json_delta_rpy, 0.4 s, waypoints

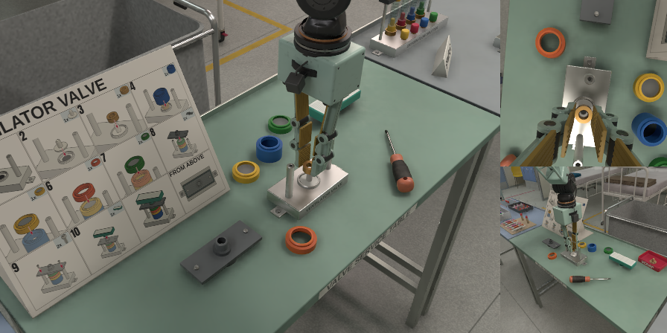R 838 435 85, 0 0 -100, 100 -1 0, 26. Camera 379 1066 736, 53 -54 -66, -71 -70 0

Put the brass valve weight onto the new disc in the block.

{"arm": {"position": {"x": 0.0, "y": 0.0, "z": -24.0}, "rotation": {"roll": -0.1, "pitch": -0.2, "yaw": -0.7}, "grip": 0.00}}
